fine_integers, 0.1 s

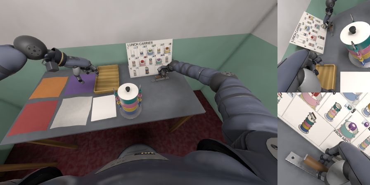R 710 -310 47, 0 0 -100, 99 11 0, 13, tips 16 31 124, 24 59 125, 9 59 125, -10 43 56, -22 41 51. L 510 195 300, 0 0 -100, -54 84 0, 44, tips 15 -6 125, 15 -87 125, 6 -44 74, -10 -40 66, -21 -39 60. Base. Head -9 54. Camera 122 -11 658, 58 -9 -81, -15 -99 0
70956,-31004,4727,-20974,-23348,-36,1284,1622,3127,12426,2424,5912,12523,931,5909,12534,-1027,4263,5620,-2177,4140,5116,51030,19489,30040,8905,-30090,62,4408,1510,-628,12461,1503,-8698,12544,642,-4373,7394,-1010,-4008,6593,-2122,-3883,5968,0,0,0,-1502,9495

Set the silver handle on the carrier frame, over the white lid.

70874,-30988,5207,-20976,-23346,-42,0,2105,6920,10619,2056,4109,11735,441,3806,11420,-1064,4305,5610,-2109,4056,5199,51010,19508,30045,8906,-30091,65,4434,1506,-633,12461,1505,-8717,12544,642,-4374,7405,-1021,-4038,6530,-2089,-3875,5977,2,0,3,-1497,9475
